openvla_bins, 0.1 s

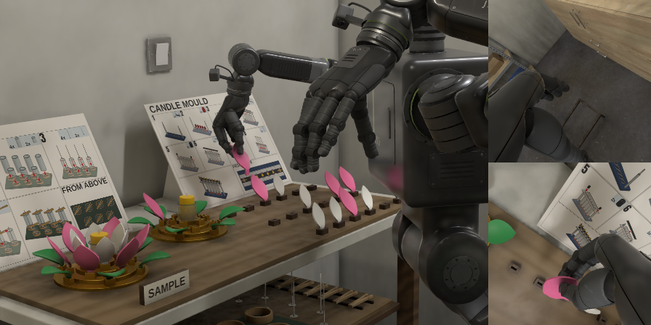R -17 -29 1972, 34 93 -12, -70 33 64, 0, tips 15 40 124, 23 53 125, 6 53 125, -10 42 56, -22 42 51. L 116 -10 1017, 2 98 19, 82 -13 55, 96, tips 15 12 123, 21 -106 124, 4 -106 125, -13 -107 122, -28 -104 102. Base. Camera 504, -3 -98 -19

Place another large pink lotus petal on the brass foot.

126 126 126 128 125 128 0 128 128 128 128 128 128 128 128 128 128 128 128 128 128 128 128 128 128 128 128 128 255 128 128 128 128 128 128 128 128 128 128 128 128 128 128 128 128 128 128
